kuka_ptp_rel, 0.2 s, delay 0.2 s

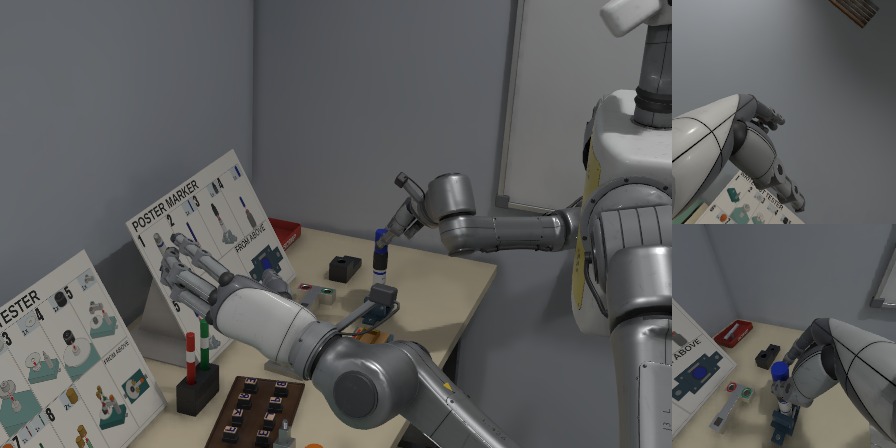R joints -5 46 -23 130 -13 -99 137, 482 -452 163, 62 -3 -79, -4 -100 0, 9, tips 16 33 134, 17 68 135, 7 49 68, -12 47 61. L joints -13 56 21 132 54 -11 86, 529 416 512, 56 -83 4, -76 -53 -38, 104, tips 9 10 133, 25 -112 135, 7 -113 135, -11 -113 131. Torso joints 818. Base. Camera 189 1508 1069, 18 -90 -41, -98 -21 4

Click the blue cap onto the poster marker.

R: PTP_REL {A1 -0.01, A2 0.00, A3 0.00, A4 0.08, A5 -0.01, A6 -0.06, A7 -0.01}
R: GRIP(11.1)
R: SET_thumb({thumb_x 0.0, thumb_y -3.2, thumb_z 0.0})
R: SET_index({index_x -0.3, index_y 3.2, index_z 0.0})
